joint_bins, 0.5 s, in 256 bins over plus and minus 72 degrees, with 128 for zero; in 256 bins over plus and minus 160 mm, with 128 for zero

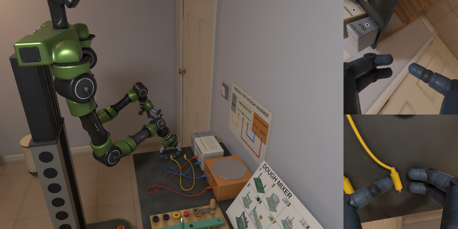R joints -38 9 87 -31 -70 -128, 496 40 864, 0 0 -100, -98 17 0, 23, tips 0 -20 129, 12 20 131, -12 20 130. L joints 11 -9 130 -14 -106 -63, 471 273 1007, 59 -26 -76, -41 72 -56, 23, tips 0 20 129, 12 -20 131, -12 -20 130. Torso joints 710. Base. Camera 238 -1242 1808, 18 87 -45, 98 -21 -1

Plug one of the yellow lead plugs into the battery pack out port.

133 132 126 126 132 124 46 128 128 128 128 128 128 128 128 128 128 128 128 128 128 128 46 128 128 128 128 128 128 128 128 128 128 128 128 128
